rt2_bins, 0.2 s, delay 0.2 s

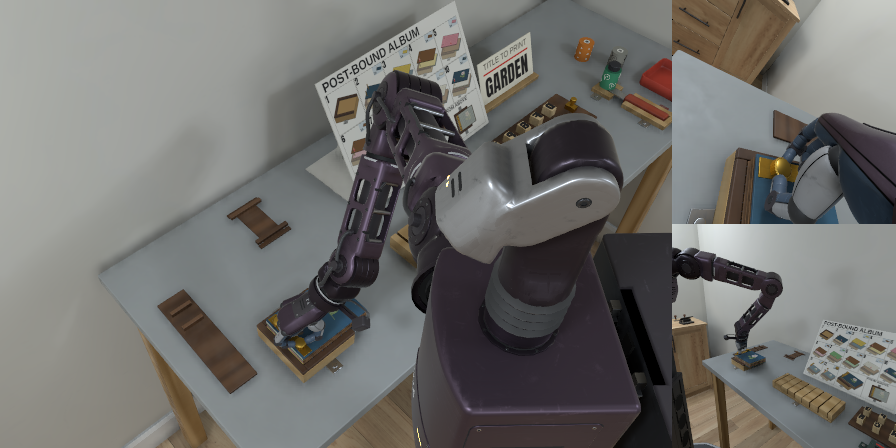R 269 -288 858, 0 0 -100, 97 23 0, 7, tips 14 25 90, 15 52 92, 6 37 53, -8 35 48, -18 35 43. Base. Camera 214 313 1895, -1 -64 -77, -100 2 0

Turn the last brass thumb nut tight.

0 127 128 128 129 128 97 255 128 126 129 128 130 130 128 128 128 128 128 128 128 128 128 128 128 128
